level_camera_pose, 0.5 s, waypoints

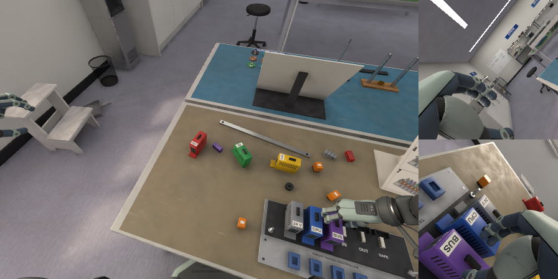R 365 568 139, -1 100 1, -95 -1 30, 44, tips 13 10 104, 21 66 105, 5 67 105, -8 34 50. L -422 311 297, 23 76 61, -26 65 -72, 40, tips 13 -13 104, 20 -65 106, 6 -66 105, -8 -34 55. Base. Head 0 53. Camera 1493, 0 79 61, 100 0 0
R591642285499600501405499530044t500500500i500500500m500500500r500500500 L394578324523576561474565428040t500500500i500500500m500500500r500500500 B500500500 E500500

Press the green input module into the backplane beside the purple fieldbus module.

R583638295499600501420499560053t500496500i499507500m500506500r500500504 L394578324523576561474565428041r500500499
